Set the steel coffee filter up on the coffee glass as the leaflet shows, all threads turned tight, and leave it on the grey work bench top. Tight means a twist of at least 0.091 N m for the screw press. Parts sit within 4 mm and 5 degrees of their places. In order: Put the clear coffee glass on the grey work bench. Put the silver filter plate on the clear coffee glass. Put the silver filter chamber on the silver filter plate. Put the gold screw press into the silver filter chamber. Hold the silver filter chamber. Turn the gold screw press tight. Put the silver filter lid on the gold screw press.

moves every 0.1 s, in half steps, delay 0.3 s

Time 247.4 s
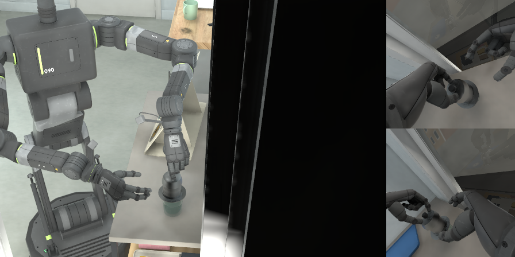C536 R465785561586534538541500409077t515500624i524592626m506593625r490540566l479539559e340771594 L489781571500600500477500597016t515475624i515431625m507456570r490460562l478460556e496725673

Lm500500502r500500502l501500501
L496488502m499500502
L496472502
L495450504l500501501
L493428514
L491418524
L490424535
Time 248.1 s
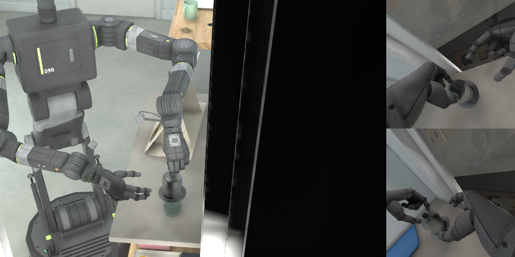C536 R465785561586534538541500409077t515500624i524592626m506593625r490540566l479539559e340771594 L489779571500600500477500597016t515475624i515431625m506457573r490460566l479460559e496724673

L489444538
L490460531e508480523
L491476519e505486515
L495488509e502494504
Le499500498
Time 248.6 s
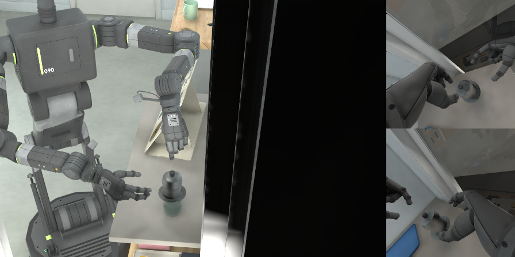C536 R465785561586534538541500409077t515500624i524592626m506593625r490540566l479539559e340771594 L487763577501600500476500597016t515475624i515431625m506457573r490460566l479461560e499718678

hold
hold
hold
hold
hold
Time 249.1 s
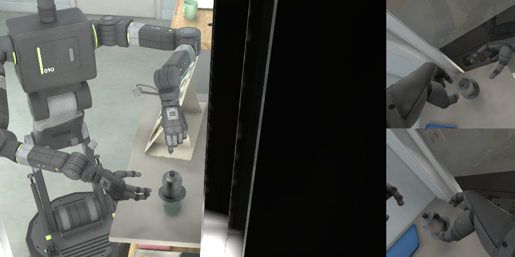C536 R465786561586534538541500409077t515500624i524592626m506593625r490540566l479539559e340771594 L487760580500600500476500597016t515475624i515431625m506457573r490460566l479461560e499716680

hold
hold
hold
hold
hold
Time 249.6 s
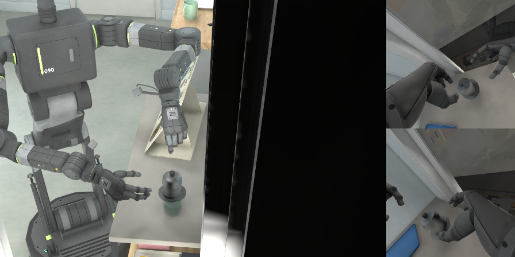C536 R465785561586534538541500409077t515500624i524592626m506593625r490540566l479539559e340771594 L487760580500600500476500597016t515475624i515431625m506457573r490460566l479461560e499716680

hold
hold
hold
hold
hold
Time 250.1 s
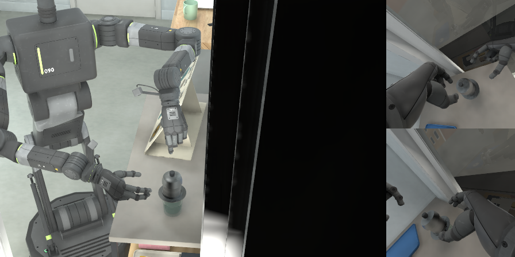C536 R465785561586534538541500409077t515500624i524592626m506593625r490540566l479539559e340771594 L487760580500600500476500597016t515475624i515431625m506457573r490460566l479461560e499716680

done
